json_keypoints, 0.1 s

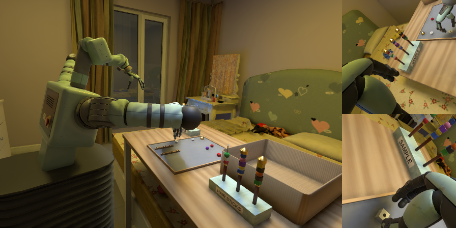R 582 -137 831, 0 -1 -100, 92 39 0, 29, tips 12 18 105, 18 60 106, 3 60 105. L 530 241 1077, 0 0 -100, -77 64 0, 81, tips 13 10 103, 18 -89 104, 3 -90 105. Base. Camera -140 -858 1209, 66 71 -23, 74 -67 5
{"right": {"points": [581.4, -136.2, 950.9, 559.2, -147.0, 830.9, 604.1, -127.9, 830.8], "thumb": [12.4, 18.4, 104.8], "index": [18.2, 59.6, 105.6], "middle": [3.1, 60.0, 105.3]}, "left": {"points": [529.9, 241.5, 1197.4, 491.3, 273.3, 1077.3, 568.6, 208.9, 1077.5], "thumb": [12.8, 10.3, 103.3], "index": [17.8, -89.0, 104.3], "middle": [3.4, -89.5, 105.2]}, "base": [0.0, 0.0, 0.000]}

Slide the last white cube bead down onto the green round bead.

{"right": {"points": [581.2, -136.7, 946.3, 559.0, -147.5, 826.4, 603.9, -128.3, 826.3], "thumb": [12.3, 18.5, 104.8], "middle": [3.1, 59.9, 105.3]}, "left": {"points": [530.0, 241.4, 1197.3, 491.4, 273.4, 1077.3, 568.7, 209.0, 1077.4]}}
